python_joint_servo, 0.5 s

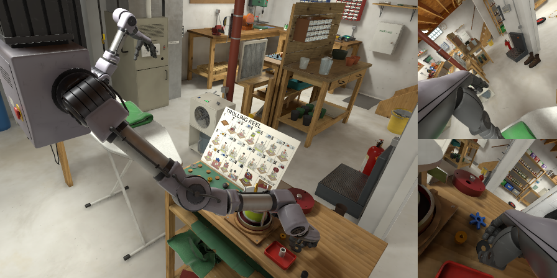R joints 27 39 44 50 -46 -25, 523 -650 8, 0 0 -100, 99 -17 0, 23, tips 15 28 124, 22 66 125, 5 66 125, -11 40 66, -27 38 59. L joints 53 27 97 28 -112 3, 592 425 415, 0 0 -100, -100 0 0, 96, tips 15 12 123, 26 -105 124, 5 -106 125, -16 -106 122, -40 -102 103. Torso joints 804. Base. Camera -193 -867 805, 62 60 -51, 73 -68 7
right.servo_j([0.478, 0.687, 0.773, 0.869, -0.796, -0.432])
right.gripper.move(0.023)
right.move_thumb(0.015, 0.028, 0.124)
right.move_index(0.022, 0.066, 0.125)
right.move_middle(0.005, 0.066, 0.125)
right.move_ring(-0.011, 0.040, 0.066)
right.move_little(-0.027, 0.038, 0.059)
left.servo_j([0.923, 0.474, 1.689, 0.493, -1.953, 0.058])
left.gripper.move(0.096)
left.move_thumb(0.015, 0.012, 0.123)
left.move_index(0.026, -0.105, 0.124)
left.move_middle(0.005, -0.106, 0.125)
left.move_ring(-0.016, -0.106, 0.122)
left.move_little(-0.040, -0.102, 0.103)
torso.move(0.804)
base.move(0.000, 0.000, 0.000)

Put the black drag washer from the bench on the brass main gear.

right.servo_j([0.480, 0.686, 0.769, 0.868, -0.794, -0.434])
right.gripper.move(0.005)
right.move_thumb(0.015, 0.030, 0.124)
right.move_index(0.022, 0.060, 0.125)
right.move_middle(0.005, 0.061, 0.125)
